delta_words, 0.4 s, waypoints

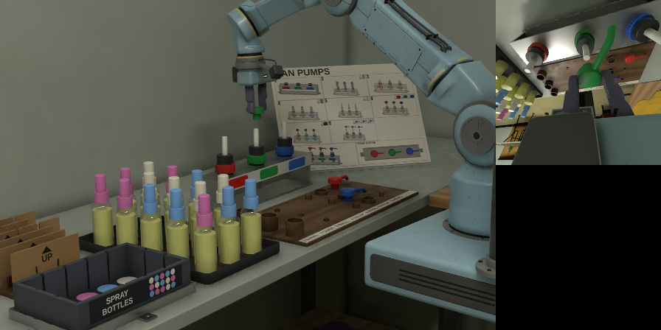R 6 297 1885, 4 100 -2, 62 -1 78, 32. Base. Camera 1298, 0 22 97, 100 2 0

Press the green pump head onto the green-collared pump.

R down 4 tipaway 0 close 9 B500500500
